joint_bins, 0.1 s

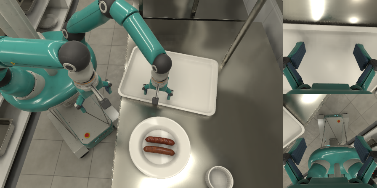R joints -37 47 48 -16 97 37, 505 41 208, 0 0 -100, 0 -100 0, 96. L joints 5 38 75 -22 67 -52, 570 290 28, 0 0 -100, -83 -55 0, 96. Torso joints 525. Camera 826 -35 778, -36 32 -87, 67 74 -1

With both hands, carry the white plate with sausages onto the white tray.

132 126 133 131 121 127 149 128 127 128 128 129 128 149 128
